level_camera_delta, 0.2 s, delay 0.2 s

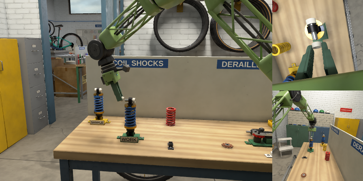R -67 249 941, 34 94 -4, -11 0 -99, 21. Base. Camera 429, 0 21 98, 100 0 0

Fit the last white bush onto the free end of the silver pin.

R507499499500500500490 B500500500
